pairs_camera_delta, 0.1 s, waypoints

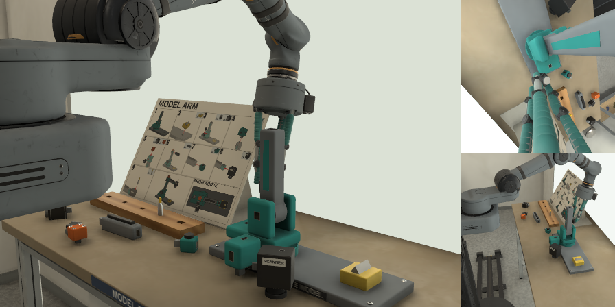R 78 51 1009, -13 99 -4, -38 -9 -92, 29. Base. Camera 373, -1 -98 -19

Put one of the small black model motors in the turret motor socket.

position x=-10 y=+1 z=-4 rotation rx=-2.2 ry=-12.7 rz=-3.8 grip=-3 | base forward=+0 left=+0 turn_left=+0.0
